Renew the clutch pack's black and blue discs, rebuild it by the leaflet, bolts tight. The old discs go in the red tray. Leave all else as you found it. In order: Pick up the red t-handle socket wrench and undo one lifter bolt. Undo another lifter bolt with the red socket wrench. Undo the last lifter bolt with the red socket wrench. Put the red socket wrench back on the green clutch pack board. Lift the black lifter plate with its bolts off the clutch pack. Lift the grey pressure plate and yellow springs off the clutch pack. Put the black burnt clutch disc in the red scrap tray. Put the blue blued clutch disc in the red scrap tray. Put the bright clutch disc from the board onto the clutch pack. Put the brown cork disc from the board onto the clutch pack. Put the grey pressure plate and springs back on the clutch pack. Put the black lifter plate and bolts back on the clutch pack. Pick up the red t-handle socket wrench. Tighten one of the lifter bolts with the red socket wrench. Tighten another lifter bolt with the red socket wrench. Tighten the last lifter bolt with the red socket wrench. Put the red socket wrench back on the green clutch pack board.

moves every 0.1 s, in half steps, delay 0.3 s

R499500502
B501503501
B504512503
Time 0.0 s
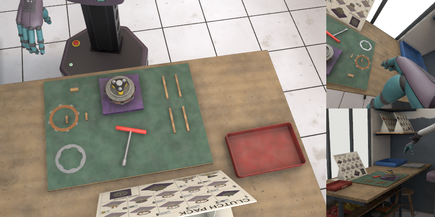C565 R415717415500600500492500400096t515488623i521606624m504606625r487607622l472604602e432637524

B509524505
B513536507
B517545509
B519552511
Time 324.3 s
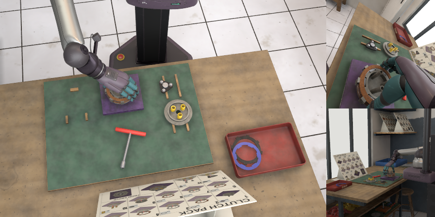C565 R473766395504600503598496480096t515485622i521600625m504600625r488600621l472599605e415703478

Rm500499500r501500500
Rl500501500
Rm500499500r500499501
hold
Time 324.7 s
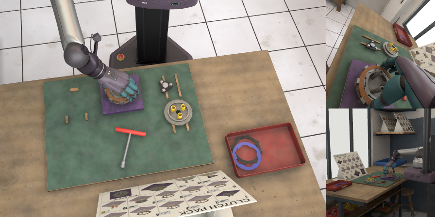C565 R473766395504600503598496480096t515485622i521599625m504600626r487599621l472594607e415703478

hold
Rt500504501i500498500r501500500
Rt500499500i500499500
Rt500498499i500502500m500502500r500502500l500502499
Rt500496498i500501501m500505500r500505500l500503498
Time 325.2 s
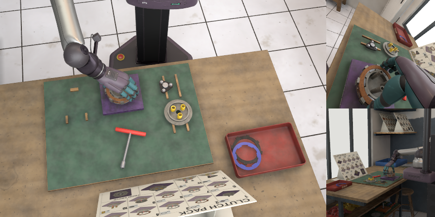C565 R473766395504600503598496480096t515485622i521600625m504600626r487599622l472595607e415703478

Rt500493495i500512496m500513496r500515496l500511494
Ri500511495r500513496l501511494
Rt500500499i500509495r500508497l500510494
Rt502503502i500506497l500506496
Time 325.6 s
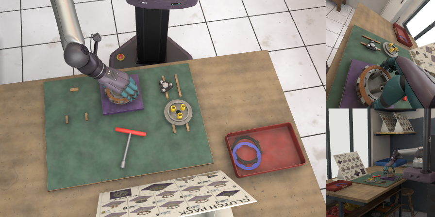C565 R473766395504600503598496480096t515483621i521602625m504602626r488602622l472596606e415703478

Rt499503502i500504497
Rt499500501l499504497
Rt502500500
Rt501501500
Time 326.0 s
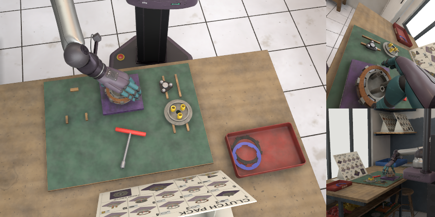C565 R473766395504600503598496480096t515479618i521609623m504613622r488614618l472607600e415703478

Rt500501500
hold
hold
hold
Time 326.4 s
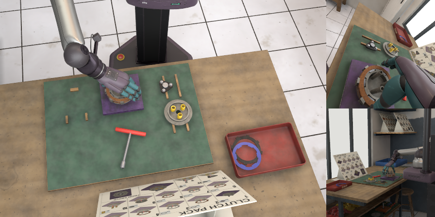C565 R473766395504600503598496480096t515481619i521609623m504613622r488614618l472609599e415703478

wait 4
R502490501
R502472501
R502456501
R502448504
R502456504
R502472504
hold
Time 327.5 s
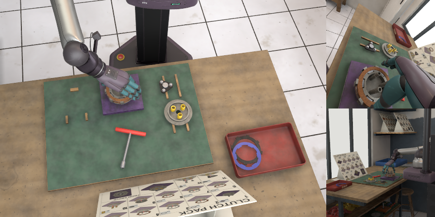C565 R473762395504600503598496480096t515481619i521609623m504613622r488614618l472609599e416701478

R502494501
hold
hold
R502474501
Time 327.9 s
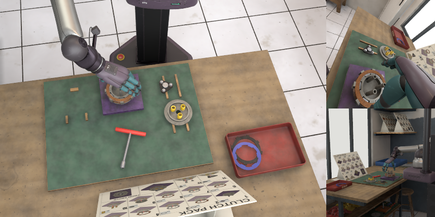C565 R473757395504600503598496480096t515481619i521609623m504613622r488614618l472609599e416698479

R500452503
R500432503e504470501
R500432503e504472501
R502450501
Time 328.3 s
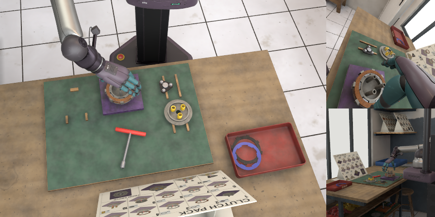C565 R474756395504600503598496480096t515481619i521609623m504613622r488614618l472609599e416697479

hold
hold
hold
hold
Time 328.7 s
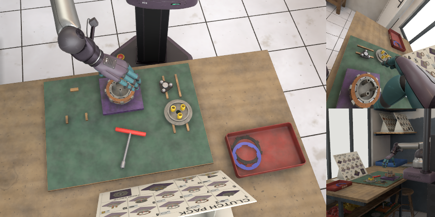C565 R473746395504600503598496480096t515481619i521609623m504613622r488614618l472609599e416693479

Ri501507497l499503498
Rt500501500i501505497r500498500
Rt500503501i502501499m501498501r500477503l500494503
Rt500505503i502495503m502496503r500444490l503461509
Rt500507503i502493503m502494503r502432460l507433490
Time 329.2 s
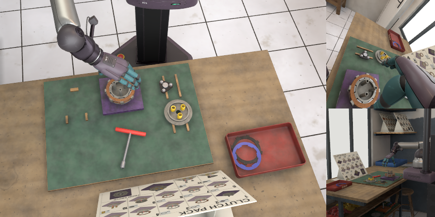C565 R473745395504600503598496480096t515481619i521610622m504613622r488614618l472610599e416692479

Rt500505503r502454450l507439461
Rr502482460l504468455
Rm500499501
Rr501499495
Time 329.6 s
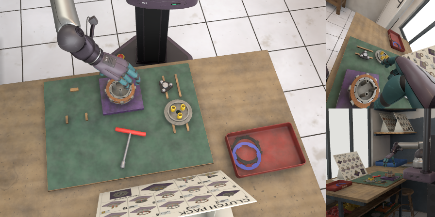C565 R473745395504600503598496480096t515485622i523609623m506609624r488558607l475571606e416692479

Rr500500498l500501497
R504498501t500508502i500494502m500495500l500500498
R525500495500506500500i500492502
R551502486499514502500t500506501i500493501
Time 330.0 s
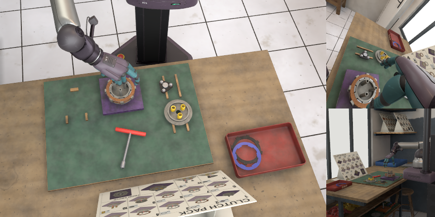C565 R473745395504600503598496480096t515488623i524606624m506607625r490540567l479539561e416692479

R590506474499524504500m500495500
R620508463499532504500t500502500m500498500r500500499e525458448
R644508456499538504500t499500500m500497500r500501500e538446430
R655508452497542503500e554432417
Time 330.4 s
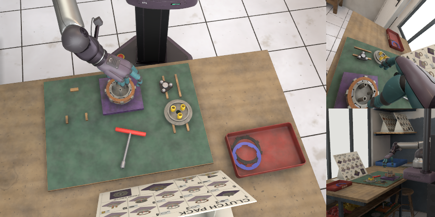C565 R478745393504600503597497476089t515496625i524598626m506602625r490540566l478539559e417691478

R660508452496544505500e573416407
R658510452495542503500e594402404
R638520459496538502500
R614532467496530502500
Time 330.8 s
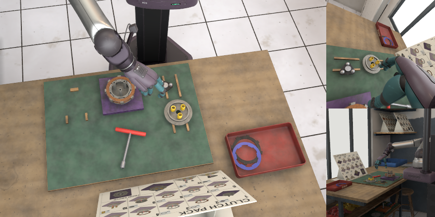C565 R500747386502600502590500456087t515496625i524598625m506598625r490541566l478539559e422683467

R575550479497520500500
R542564488497512500500
R517574496
R506572500e517520467
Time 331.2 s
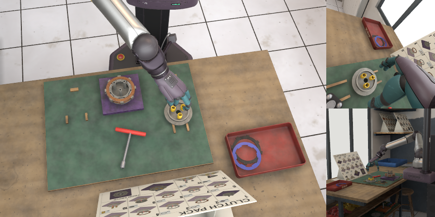C565 R522751379500600501579501439087t515496625i524598625m506598625r490541566l478539559e438668452

R502552501
R500528503
hold
R500502503
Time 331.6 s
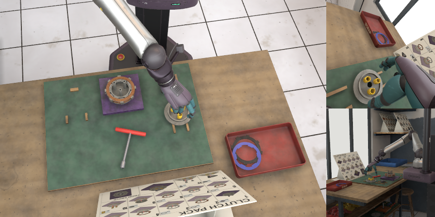C565 R525763378500600500577500436087t515496625i524598625m506598625r490541566l478539559e445667445

hold
hold
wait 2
R499500502
hold
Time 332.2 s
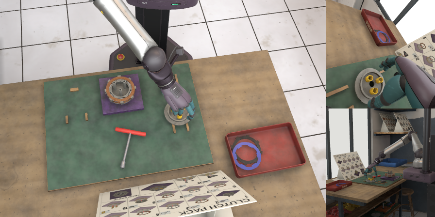C565 R525765378500600500577500436087t515496625i524598625m506598625r490541566l478539559e445669444

hold
R499514502
R499528502
R499540502
R499540502
R499530502
hold
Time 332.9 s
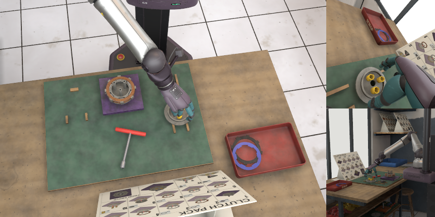C565 R525768378500600500577500436087t515496625i524598625m506598625r490541566l478539559e446669443

hold
Rt500505500i500493500m500494500
Rt500511500i500487500m500488500
Ri500488500m500488500
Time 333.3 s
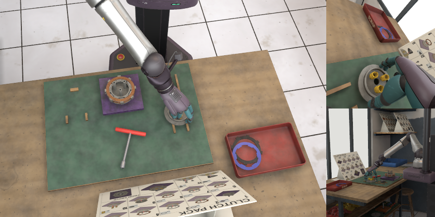C565 R525773378500600500577500436087t515496625i524598625m506598625r490541566l478539559e447671441

Ri500502500m500488500
Rt501504500i500498500m500499500
Rt501511501i499494501m500497500r500500497l501500498
Rt501518501i499490501m500494500
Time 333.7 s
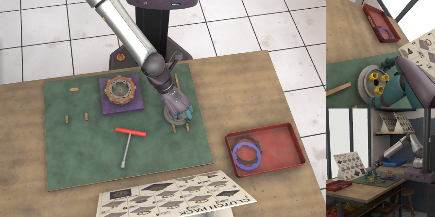C565 R525773377500600500577500436075t514500624i524590625m506590625r490541566l478539559e447671441

Rt501518501m500492500r500500497l501501497
Rt501519500i499490500m500491499r500500497
Ri499489500l501500498
Rr500500497l500500498
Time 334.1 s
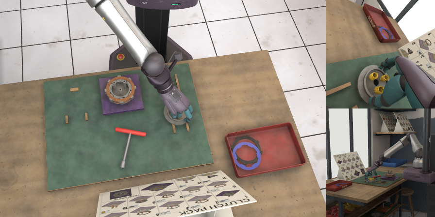C565 R525773378500600500577500436074t515502625i524591626m506591625r490541564l479539557e447671441

Rr500500497l500500498
hold
Ri499490500r500501497l500501498
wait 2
R500468503r500501498l500501498
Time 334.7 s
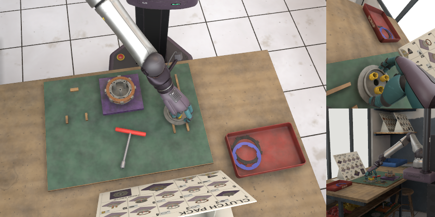C565 R525773378500600500577500436073t515502625i524591625m506590625r490541559l479540554e447671441

R500436503
R499402502e481472539
R492388506e474472546
R468396513
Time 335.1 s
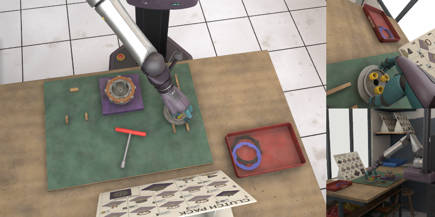C565 R525769377500600500577500436073t515502625i524591625m506590625r490542556l478541551e446670442

R441414521
R415444530
R398470534
R390488538e430532587
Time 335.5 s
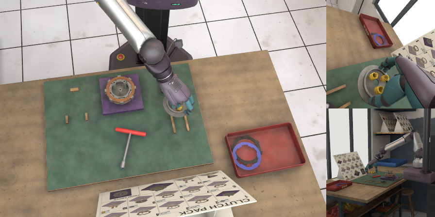C565 R521753379500600500577500436073t515502625i524591625m506590625r490542556l478542551e440665452

R385496537e431542588
R384498539
R386498540t500519500r499501500
R386498540
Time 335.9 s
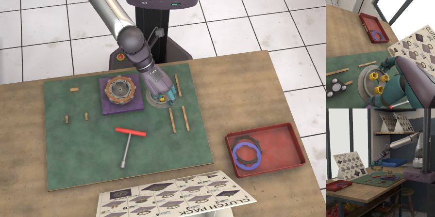C565 R506749384500600500577500436073t515502625i524591625m506590625r490542556l478542551e432667462

R387498538
R394500536e466538581
R406502534e473536569
R434510526
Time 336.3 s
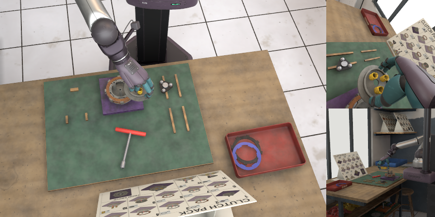C565 R487749390500600500577500436073t515502625i524591625m506590625r490543556l478542551e423673477

R462518515
R484516507
R495510503
hold
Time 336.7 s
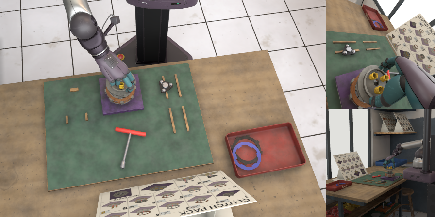C565 R473750395500600500577500436073t515502625i524591625m506590625r489543556l478542551e418679489

hold
hold
hold
hold
R503498503
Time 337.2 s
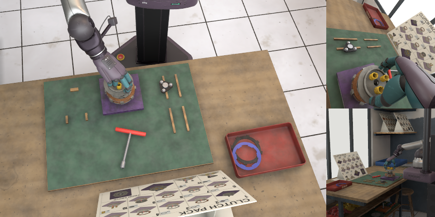C565 R471752395500600500577500436073t515502625i524591625m506590625r489543556l478542551e417681490

R504498501
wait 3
R503502503
R504508501
R504512501503502500500
R503512500
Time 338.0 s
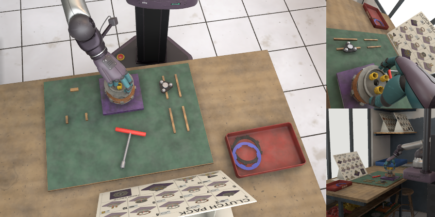C565 R472752395500600500577500436073t515502625i524591625m506590625r489543556l478542551e417681490

R502508501
R502504501500500500500
hold
hold
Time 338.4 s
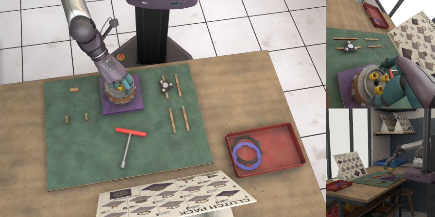C565 R472754395500600501576501435073t515502625i524591625m506590625r489543556l478542551e417681489

hold
R503502503
R503508503
R502514501
R500520503
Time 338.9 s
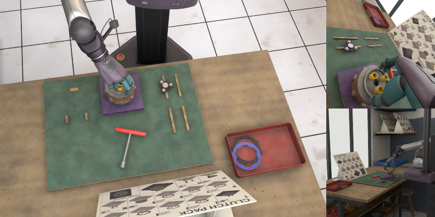C565 R472755395500600501576501435073t515502625i524591625m506590625r489543556l478542551e417681489

R500524503
R500526503
R502522501
R502518501t500514500i500493500m500494500
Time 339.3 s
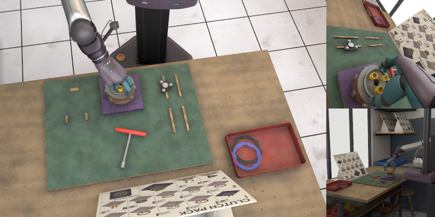C565 R472757395500600501576501435073t515502625i524591625m506590625r489543556l478542551e417683488

Rt500505500i500498500m500498500
Rt500499500i500501500m500501500
Rt500497500i500503500m500503500
Rt500495500i500505500m500505500
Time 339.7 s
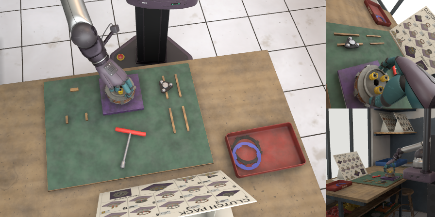C565 R472761395500600501576501435074t514502625i524591625m506591625r489543556l478542551e417684487

Rt500495500i500506500m500507500r500499502l500499504
Rt501498500m500507500r500498506l500499503
Rm500504500r500499504l501498506
Rm501500500l501500503
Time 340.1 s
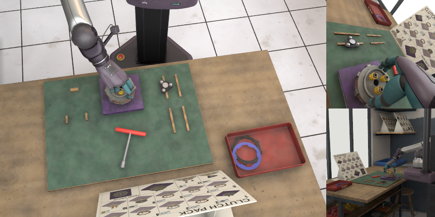C565 R472762395500600501576501435080t514498624i524594625m506593625r489543556l478542551e416684487

Ri499499500m500498500r500500502l500500503
Rl500500502
Rr500500502
Rr500500502
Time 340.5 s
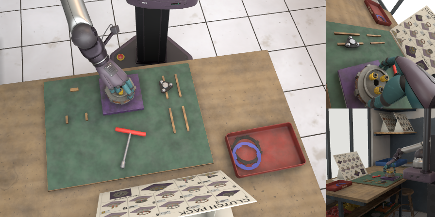C565 R472762395500600501576501435087t515496624i524598625m506599625r490541561l478540556e417684487

Rr500500502l501500501
hold
Rr500500502
Rl500499501
R502484501r500499501e500500503
R502454501e501486514
R500416503e507468519
R500382503e512450526
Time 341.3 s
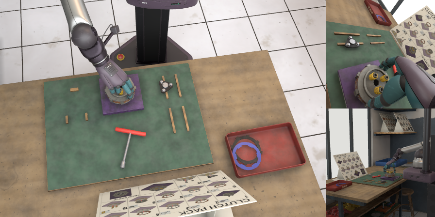C565 R472762395500600501576501435086t515496624i523597625m506598625r490541565l479540559e417684487

R510374506500514500500t500512500i500487500m500488500e524426528
R528388508500536500500e541394535
R544420513500560500500t500511500i500488500m500488500e568358534
R555454515500578500500t500503500m500495500e604328525
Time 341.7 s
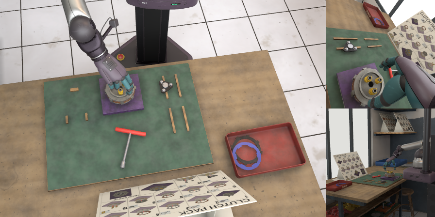C565 R472751395500600501576501435086t515496624i523597625m506598625r490540566l478539560e417680490

R557480516500584500500t500503500i500497500m500495500e639316509
R557494516500582500500t500503500m500497500e672318491
R554498514500576500500
R547500513498568499500i500498500m500499500
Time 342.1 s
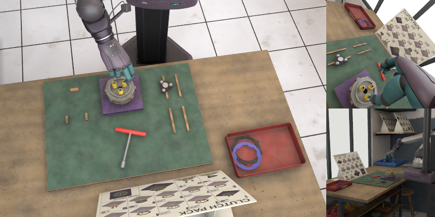C565 R477736396500600501556501417060t515508625i523583625m506584625r490540566l478539560e427659495

R539498512497560500500t500507500i500495500m500496500r500500499l501501499
R535498511497556500500t500502500i500499500m500498500r501500500l501500500
R534494510497554500500i500501500m500501500
R536494510497556500500t500498500r500500501
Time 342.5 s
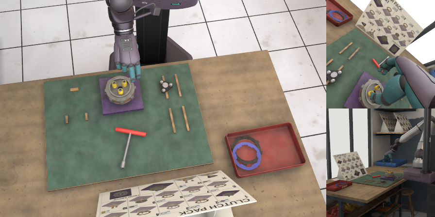C565 R486736398500600502515502401055t515511625i523582625m506581625r490540566l478539560e457631492

R536492510497558500500
R539494509497562500500
R543496510497572500500e516502474
R551498511499582502500e500510453
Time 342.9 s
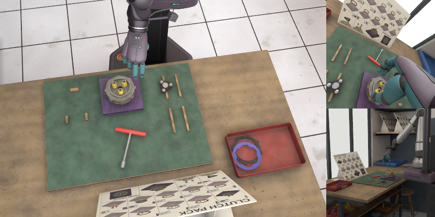C565 R493736400500600501480501402052t515513625i523581625m506581625r490540566l479539560e489621489

R557498514500588500500e493516431
R560498516500592500500
R561502517500592500500
R561512517500590500500
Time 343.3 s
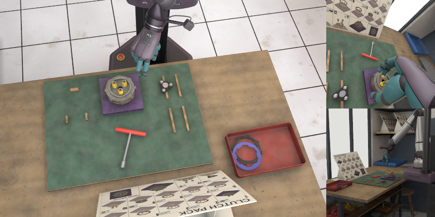C565 R499735401500600500448500415053t515513625i523581625m506581625r490540566l479539560e491621486

R556530518502582501500
R545550514502570501500
R528568510502546501500e514550399
R513578506e508546416
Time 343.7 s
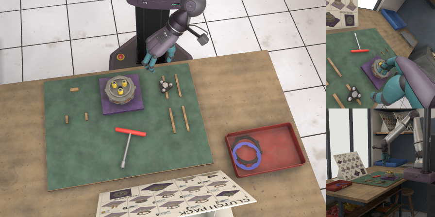C565 R509735403500600499413500451053t515513625i523581625m506581625r490540566l479539560e491625472

R503582505e505544429
R499584504
R499584504
R500584503
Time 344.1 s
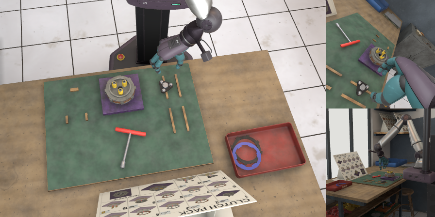C565 R515745405499600500402499480053t515513625i523581625m506581625r490540566l479539560e494632455

R499580502
R499570502
R497546503e504532467
R497524503
